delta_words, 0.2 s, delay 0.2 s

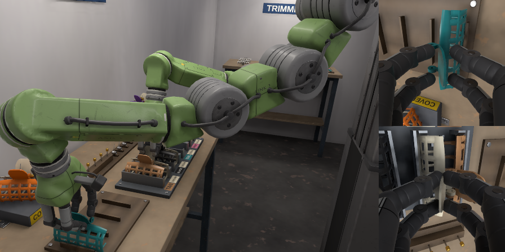R -100 390 821, -8 94 -33, -21 -34 -91, 0, tips 18 -5 146, 18 8 146, -18 7 146, -18 -6 146. L -208 398 518, 9 94 33, -24 34 -91, 15, tips 19 15 147, 18 -16 147, -18 -15 147, -18 15 147. Base. Camera 1333, 2 35 94, 100 -4 0

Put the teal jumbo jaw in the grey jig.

R down 5 away 2 tipaway 0t500517491i500475486m500478489r500521489 L right 0 tipaway 0 open 1t500499500i500500500m500500500r500499500 B500500500
